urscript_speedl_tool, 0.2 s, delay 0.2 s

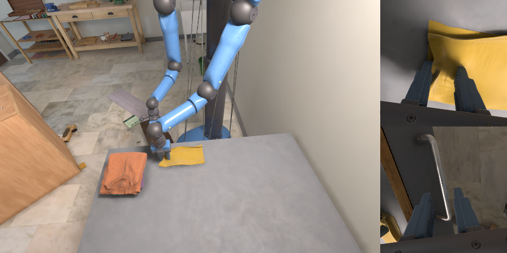R -267 868 705, 3 82 -58, -4 58 82, 31. L -192 826 538, 4 100 -2, 100 -4 6, 34. Base. Camera 1643, -5 73 68, 100 6 0

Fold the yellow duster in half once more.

speedl(in_tool([0.000, 0.000, 0.000, 0.00, 0.00, 0.00]), a=5) # right
rq_move(172) # right
speedl(in_tool([0.003, 0.003, 0.011, 0.00, 0.00, 0.00]), a=5) # left
rq_move(162) # left
set_base([0.000, 0.000, 0.00])
